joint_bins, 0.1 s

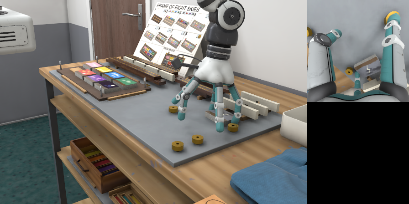R joints 30 53 89 -5 47 -20, 524 -287 42, -18 2 -98, 98 -9 -18, 134, tips 0 -73 148, 100 -32 140, 47 60 147, -46 60 147, -97 -32 142. Torso joints 776. Base. Camera -13 -855 369, 51 78 -36, 83 -55 0

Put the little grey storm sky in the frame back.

128 126 131 128 126 128 192 128 128 128 128 128 128 128 128 128 128 128 128 128 128 128 128 128 128 128
